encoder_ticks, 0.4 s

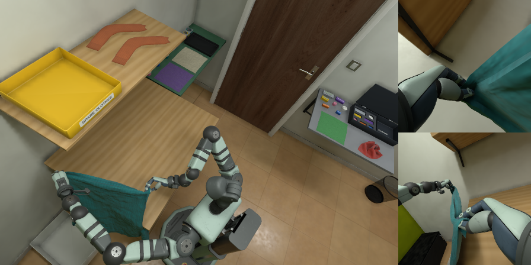R joints 129 13 79 136 45 50 61, 372 146 244, 9 94 -34, 100 -7 5, 0, tips 12 34 105, 19 41 105, 4 41 105, -10 39 102. L joints 117 52 63 65 14 -8 -85, 731 376 252, 64 -3 -77, -73 31 -61, 0, tips 12 -31 105, 18 -42 106, 3 -41 106, -11 -38 103. Torso joints 624. Base. Camera 117 403 1429, 20 -51 -83, -76 -62 20
3519,2191,2949,3596,2556,2622,2743,0,12,34,105,19,41,105,4,41,105,-10,39,102,3374,2645,2759,2786,2208,1960,1077,0,12,-31,105,18,-42,106,3,-41,106,-11,-38,103,624,0,0,2048

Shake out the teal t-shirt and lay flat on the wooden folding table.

3520,2190,2949,3597,2558,2621,2746,0,18,69,84,15,20,93,4,31,99,-10,38,102,3374,2646,2759,2786,2206,1960,1077,0,18,-69,84,15,-19,93,5,-29,99,-11,-39,102,624,2,-2,1902
